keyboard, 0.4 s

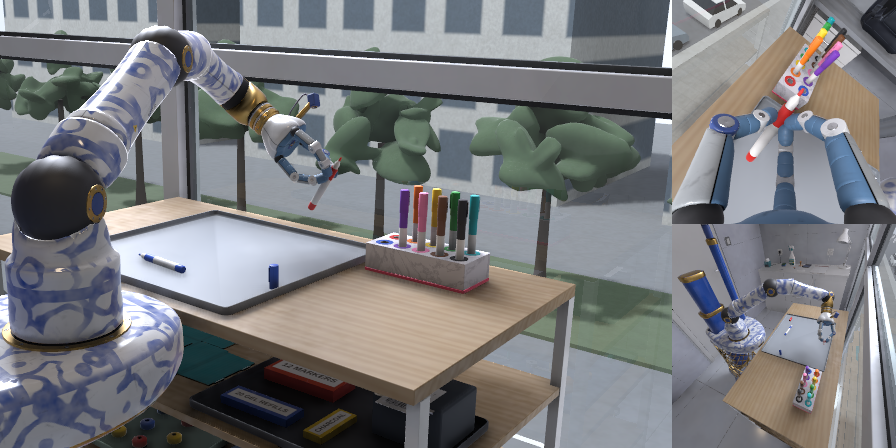R -11 292 1481, 74 55 -38, -47 3 -88, 6, tips 0 -17 146, 5 6 142, -6 6 142. Base. Camera 1222, 1 25 97, 100 -2 0

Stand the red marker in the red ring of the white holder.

> d80 r6 s57 k15 l21 x2
